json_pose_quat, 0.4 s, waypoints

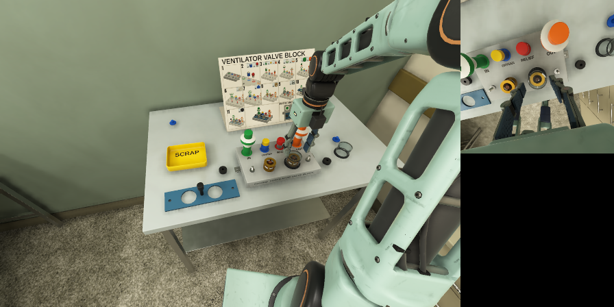R 482 -21 115, 0 0 -100, 35 -94 0, 62. Base. Camera -2 145 610, 65 8 -75, 13 -99 0
{"arm": {"position": [0.482, -0.021, 0.115], "rotation": [0.002, 0.984, 0.176, 0.001], "gripper": 0.062}, "base": [0.000, 0.000, 0.000]}

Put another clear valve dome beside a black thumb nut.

{"arm": {"position": [0.483, -0.023, 0.075], "rotation": [-0.001, 0.984, 0.176, 0.000]}}
